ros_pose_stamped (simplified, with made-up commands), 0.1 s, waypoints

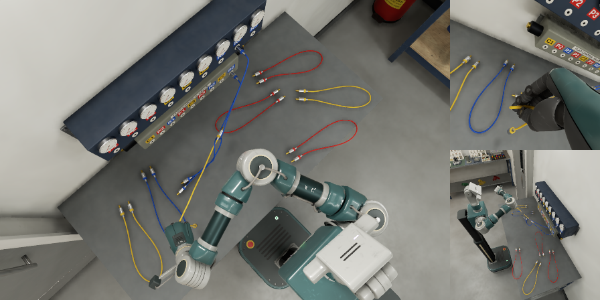R 396 278 272, 3 9 -100, 95 -30 0, 0, tips 16 47 122, 27 48 125, 5 43 122, -10 43 56, -22 42 51. Base. Camera 320 130 1322, 16 -15 -97, -69 -73 0
pose: {position: {x: 0.3959, y: 0.2785, z: 0.2715}, orientation: {x: -0.806, y: -0.590, z: -0.039, w: 0.028}}
gripper: {position: 0.0000}
thumb: {thumb_x: 0.0164, thumb_y: 0.0473, thumb_z: 0.1222}
index: {index_x: 0.0266, index_y: 0.0479, index_z: 0.1245}
middle: {middle_x: 0.0051, middle_y: 0.0428, middle_z: 0.1221}
ring: {ring_x: -0.0100, ring_y: 0.0426, ring_z: 0.0557}
little: {little_x: -0.0218, little_y: 0.0417, little_z: 0.0509}
base: {forward: 0.0000, left: 0.0000, turn_left: 0.000}

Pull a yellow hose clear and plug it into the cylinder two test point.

pose: {position: {x: 0.3913, y: 0.2914, z: 0.2736}, orientation: {x: -0.805, y: -0.591, z: -0.043, w: 0.028}}
thumb: {thumb_x: 0.0183, thumb_y: 0.0678, thumb_z: 0.1106}
index: {index_x: 0.0203, index_y: 0.0367, index_z: 0.1195}
middle: {middle_x: 0.0044, middle_y: 0.0355, middle_z: 0.1172}
ring: {ring_x: -0.0105, ring_y: 0.0422, ring_z: 0.0561}
little: {little_x: -0.0214, little_y: 0.0417, little_z: 0.0509}
base: {forward: 0.0001, left: -0.0009, turn_left: 0.000}
